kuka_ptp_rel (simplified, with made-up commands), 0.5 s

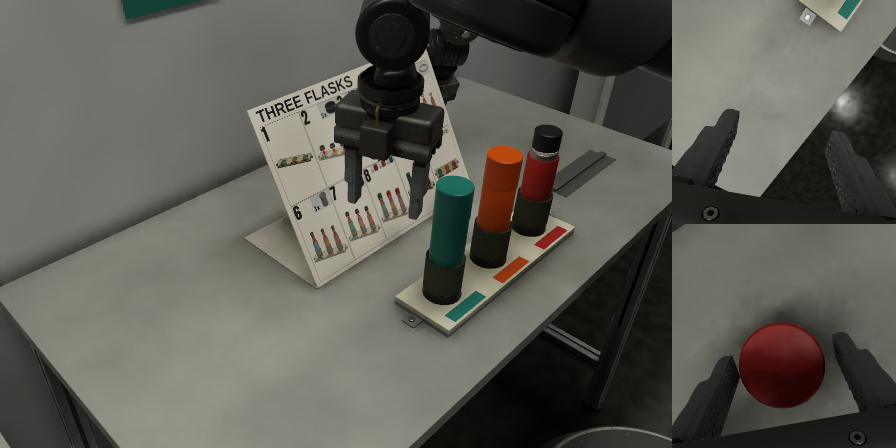R joints 86 6 -127 44 -53 3 -16, 730 -233 36, 31 -16 -94, -45 -89 0, 72. L joints 132 53 -129 120 -75 19 -108, 439 387 271, 0 0 -100, -98 -18 0, 67. Torso joints 761. Base. Camera 115 932 687, 48 -66 -58, -81 -59 0

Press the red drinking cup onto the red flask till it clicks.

R: PTP_REL {A1 -0.11, A2 -0.18, A3 -0.11, A4 -0.46, A5 0.03, A6 0.25, A7 -0.20}
R: GRIP(41.1)
L: PTP_REL {A1 0.01, A2 0.04, A3 -0.01, A4 -0.01, A5 -0.01, A6 -0.01, A7 -0.05}
